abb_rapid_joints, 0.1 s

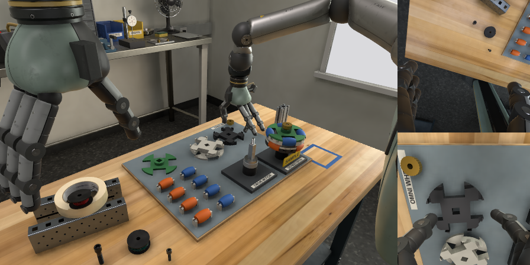R joints 112 48 -127 91 -69 14 -40, 561 -363 71, 0 1 -100, -99 16 0, 79, tips 0 -49 145, 23 103 129, 0 48 147, -23 102 129. L joints -14 143 35 118 -69 49 -119, 430 278 338, 0 0 -100, 0 -100 0, 126, tips 0 76 145, 23 -74 147, 0 -74 147, -23 -74 147. Torso joints 677. Base. Camera 168 413 513, 51 -71 -49, -81 -58 0
T_ROB_R: MoveAbsJ [112.2,48.5,-127.2,90.9,-69.0,14.3,-40.1], vmax, fine, tool0;
T_ROB_R: g_MoveTo 78.6;
T_ROB_R: Set_thumb [0.0,-48.6,144.5];
T_ROB_R: Set_index [23.0,102.5,129.0];
T_ROB_R: Set_middle [0.0,47.6,146.7];
T_ROB_R: Set_ring [-23.0,102.5,129.1];
T_ROB_L: MoveAbsJ [-13.7,142.9,34.9,117.5,-69.2,48.7,-119.4], vmax, fine, tool0;
T_ROB_L: g_MoveTo 126.1;
T_ROB_L: Set_thumb [0.0,75.7,144.9];
T_ROB_L: Set_index [23.0,-74.1,146.5];
T_ROB_L: Set_middle [0.0,-74.1,146.5];
T_ROB_L: Set_ring [-23.0,-74.1,146.5];
Set_torso [676.6];
Set_base [0.0,0.0,0.0];

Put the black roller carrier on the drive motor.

T_ROB_R: MoveAbsJ [110.6,45.8,-126.7,87.4,-68.5,15.2,-40.1], vmax, fine, tool0;
T_ROB_R: g_MoveTo 78.3;
T_ROB_R: Set_thumb [0.0,-49.2,144.6];
T_ROB_R: Set_index [23.0,103.1,128.4];
T_ROB_R: Set_middle [0.0,47.4,146.9];
T_ROB_R: Set_ring [-23.0,103.2,128.4];
T_ROB_L: MoveAbsJ [-13.7,142.8,34.9,117.6,-69.3,48.7,-119.4], vmax, fine, tool0;
Set_base [0.0,0.1,0.0];
